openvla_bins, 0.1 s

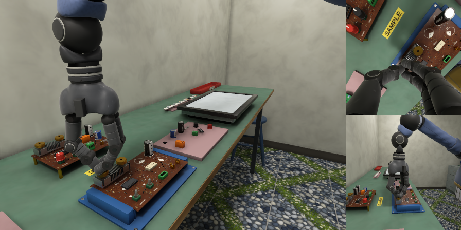R -160 103 434, 1 95 32, 100 -1 0, 0, tips 0 -7 176, 15 4 176, -15 5 176. Camera 311, -1 -95 -31

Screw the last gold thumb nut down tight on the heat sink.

130 128 129 128 165 141 0 128 127 128 128 128 128 128 128 128
